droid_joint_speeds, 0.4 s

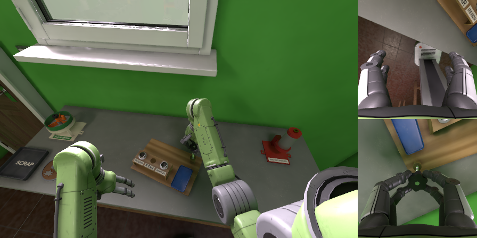R joints -2 -16 77 50 122 145 92, 498 -181 157, 0 0 -100, 84 54 0, 21, tips 19 -18 146, 18 19 146, -18 19 146, -18 -19 146. L joints -3 -62 96 84 105 165 -161, 343 182 202, 0 0 -100, 0 -100 0, 126, tips 18 74 147, 18 -74 147, -18 -74 147, -18 74 147. Torso joints 793. Base. Camera 110 -18 800, 67 -15 -73, -22 -98 0

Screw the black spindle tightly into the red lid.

[0.30, -0.03, 0.49, -0.37, -0.15, 0.18, -0.86, 0.95, -0.002, 0.004, -0.001, 0.000, -0.004, -0.002, 0.000, -0.008, -0.003, 0.000, 0.009, -0.002, 0.00, 0.00, 0.00, 0.00, 0.00, 0.00, 0.00, 0.00, 0.000, 0.000, 0.000, 0.000, 0.000, 0.000, 0.000, 0.000, 0.000, 0.000, 0.000, 0.000, 0.000, 0.000, 0.000, 0.000]
